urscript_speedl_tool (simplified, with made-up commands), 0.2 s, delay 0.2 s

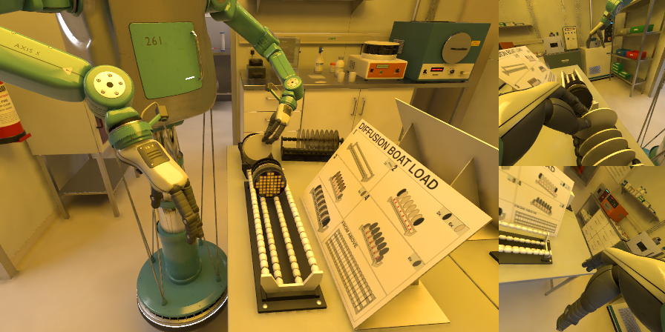R -127 305 355, 0 100 0, 75 0 -66, 96, tips 15 -12 123, 21 106 124, 4 106 125. L 60 379 859, -57 81 -15, -16 7 98, 0, tips 15 -41 124, 21 -53 125, 4 -54 125. Base. Camera 517, 0 50 87, 100 -1 0

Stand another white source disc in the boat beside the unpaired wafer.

right: speedl(in_tool([0.000, 0.000, 0.000, 0.00, 0.00, 0.00]), a=5)
right: rq_move(0)
right: set_thumb([0.000, 0.000, 0.000])
right: set_index([0.000, 0.000, 0.000])
right: set_middle([0.000, 0.000, 0.000])
left: speedl(in_tool([-0.032, -0.159, -0.147, -0.02, -0.58, 0.09]), a=5)
left: rq_move(255)
left: set_thumb([0.000, 0.000, 0.000])
left: set_index([0.000, 0.000, 0.000])
left: set_middle([0.000, 0.000, 0.000])
set_base([0.000, 0.000, 0.00])
